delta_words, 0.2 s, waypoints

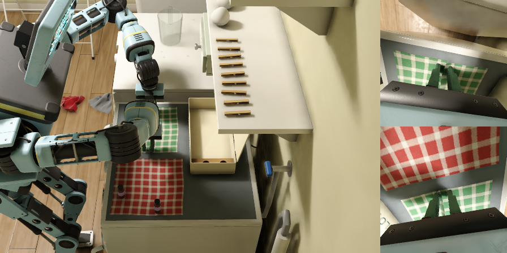R -133 1345 1150, 2 100 0, -100 2 0, 21. L -135 1345 1368, 1 100 0, 100 -1 0, 18. Base. Camera 1359, 1 73 69, 100 -2 0

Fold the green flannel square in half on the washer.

R right 5 down 3 away 1 tipaway 0 close 10 L right 5 down 3 close 9 B499500500
